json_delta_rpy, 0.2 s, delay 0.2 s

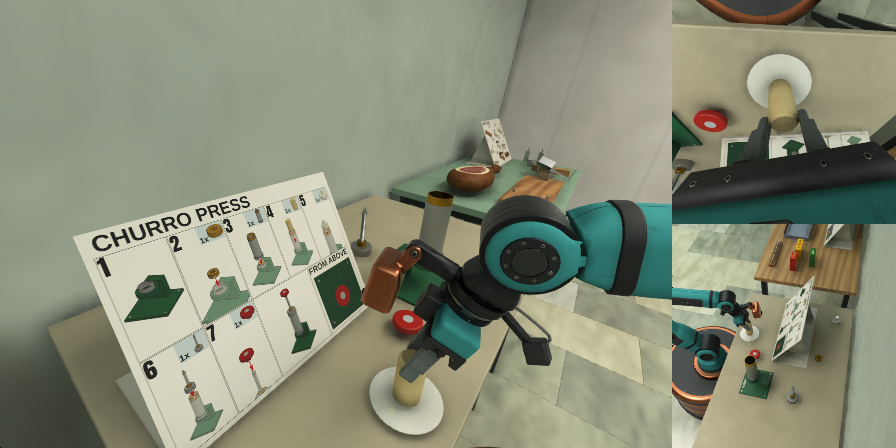R 295 122 87, 33 18 -93, -47 89 0, 39. Base. Camera 122 420 435, 70 -58 -41, -62 -79 5

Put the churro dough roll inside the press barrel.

{"arm": {"position": {"x": -0.1, "y": -0.5, "z": -0.7}, "rotation": {"roll": 0.1, "pitch": -0.1, "yaw": 0.0}, "grip": 0.31}}
